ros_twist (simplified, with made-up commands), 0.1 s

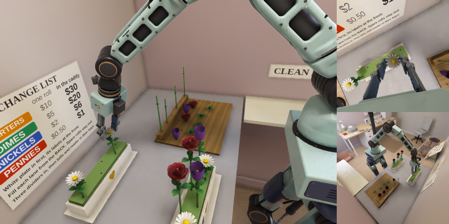R 676 72 186, 34 -9 -93, -22 -98 1, 46. Base. Camera 252 527 615, 32 -78 -54, -94 -33 -8

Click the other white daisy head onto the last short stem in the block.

twist: {linear: {x: 0.001, y: 0.001, z: -0.022}, angular: {x: 0.00, y: 0.00, z: 0.00}}
gripper: {position: 0.023}
cmd_vel: {linear: {x: 0.000, y: 0.000}, angular: {z: 0.00}}
